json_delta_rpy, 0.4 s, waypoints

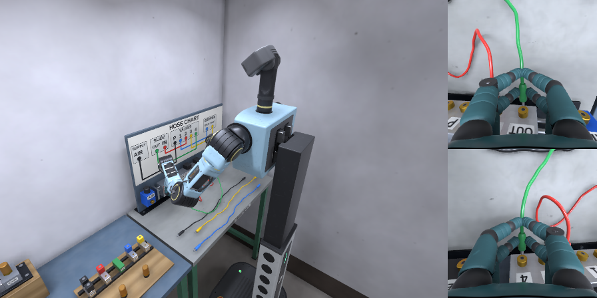R 447 -165 94, -8 11 -99, -1 99 11, 0, tips 19 -6 131, 19 6 132, -19 11 131, -19 -12 130. L 451 147 94, -10 -12 -99, 4 99 -12, 0, tips 19 4 131, 19 -6 131, -19 -10 130, -19 13 130. Base. Camera -306 810 892, 50 -74 -45, -82 -58 4

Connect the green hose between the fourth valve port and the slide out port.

{"right": {"position": {"x": 14.5, "y": 0.0, "z": 0.1}, "rotation": {"roll": 0.1, "pitch": 0.4, "yaw": -0.4}, "thumb": {"thumb_x": -0.1, "thumb_y": 21.2, "thumb_z": -12.5}, "index": {"index_x": 0.0, "index_y": -31.7, "index_z": -22.1}, "middle": {"middle_x": 0.0, "middle_y": -29.5, "middle_z": -17.7}, "ring": {"ring_x": 0.0, "ring_y": 29.2, "ring_z": -16.8}}, "left": {"position": {"x": 14.8, "y": 0.0, "z": 0.6}, "rotation": {"roll": 0.0, "pitch": 0.6, "yaw": -0.4}, "thumb": {"thumb_x": -0.2, "thumb_y": -21.4, "thumb_z": -12.8}, "index": {"index_x": 0.0, "index_y": 30.8, "index_z": -21.0}, "middle": {"middle_x": 0.0, "middle_y": 28.3, "middle_z": -16.8}, "ring": {"ring_x": 0.0, "ring_y": -29.4, "ring_z": -16.8}}, "base": {"forward": 0.1, "left": 0.0, "turn_left": 0.0}}
